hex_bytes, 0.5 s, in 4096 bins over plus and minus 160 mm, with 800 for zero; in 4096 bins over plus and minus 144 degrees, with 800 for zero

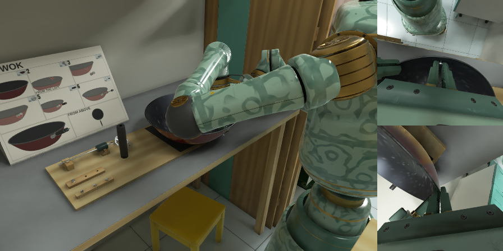R 173 438 845, -52 72 -46, 83 56 -6, 5. L 114 441 770, 16 97 -16, -75 1 -67, 9. Base. Camera 537, 0 50 87, 100 -1 0

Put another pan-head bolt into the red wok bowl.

800800800800800800FFF7E07FD79B800800800C89800800800
